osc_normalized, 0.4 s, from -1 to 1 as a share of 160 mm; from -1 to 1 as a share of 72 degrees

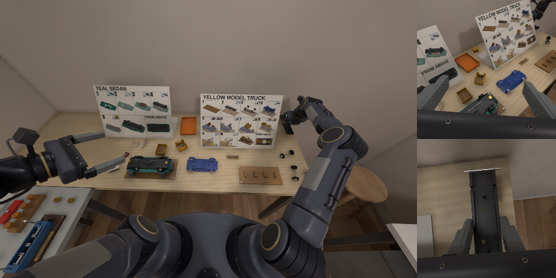R 699 -470 859, 39 -1 -92, -3 -100 -1, 39. L 291 304 1144, 71 -55 -44, -66 -74 -13, 110. Base. Camera 48 1 1497, 62 2 -78, 3 -100 0

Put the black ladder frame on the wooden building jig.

[-0.040, 0.028, 0.629, 0.016, 0.025, -0.120, 0.99, -0.002, 0.000, 0.001, 0.000, 0.000, 0.000, -1.00, 0.000, 0.000, 0.000]
